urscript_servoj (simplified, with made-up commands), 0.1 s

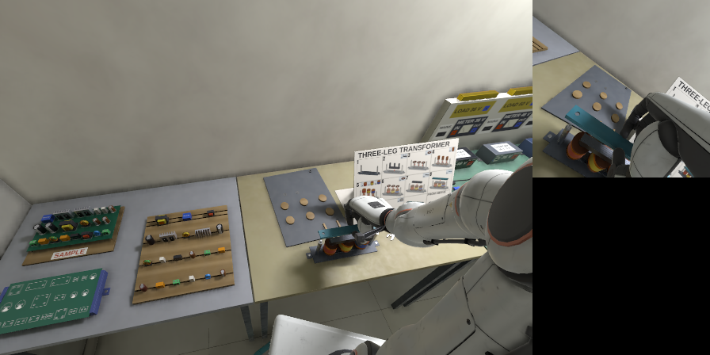R joints 16 8 141 87 27 -133, 503 -19 141, 4 1 -100, 92 38 4, 10, tips 25 43 154, 25 87 156, 9 64 90, -15 60 80, -31 59 73. Torso joints 593. Base. Camera 19 174 859, 67 15 -73, 22 -98 0
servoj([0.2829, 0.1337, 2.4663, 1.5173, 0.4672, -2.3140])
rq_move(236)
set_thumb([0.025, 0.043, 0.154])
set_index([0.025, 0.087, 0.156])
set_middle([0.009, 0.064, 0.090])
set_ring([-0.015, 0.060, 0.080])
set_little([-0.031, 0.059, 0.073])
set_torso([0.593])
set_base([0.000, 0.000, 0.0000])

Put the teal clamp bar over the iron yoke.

servoj([0.2831, 0.1532, 2.4673, 1.5635, 0.4694, -2.3657])
rq_move(255)
set_thumb([0.026, 0.057, 0.149])
set_index([0.027, 0.073, 0.150])
set_little([-0.030, 0.059, 0.073])
set_base([0.000, 0.000, -0.0001])
